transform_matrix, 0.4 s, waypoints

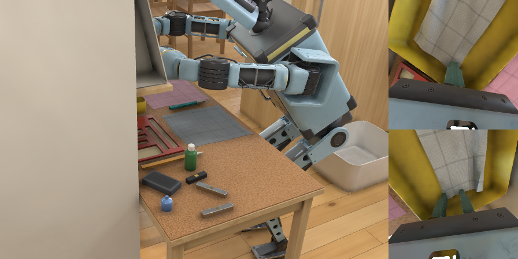R 723 -217 25, 34 1 -94, 92 18 34, 30. L 663 0 21, 31 -7 -95, -81 -55 -22, 0. Base. Camera 845 1503 796, -25 -83 -50, -96 26 4
right matrix: -0.171 0.923 0.344 0.723 0.984 0.179 0.009 -0.217 -0.053 0.340 -0.939 0.025; gripper: 0.030
left matrix: 0.502 -0.808 0.307 0.663 -0.836 -0.545 -0.068 0.000 0.222 -0.222 -0.949 0.021; gripper: 0.000
base: 0.000 0.000 0.000

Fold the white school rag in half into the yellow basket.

right matrix: -0.171 0.924 0.342 0.722 0.984 0.180 0.006 -0.219 -0.056 0.338 -0.940 0.023
left matrix: 0.502 -0.809 0.304 0.662 -0.837 -0.544 -0.065 0.002 0.219 -0.222 -0.950 0.019
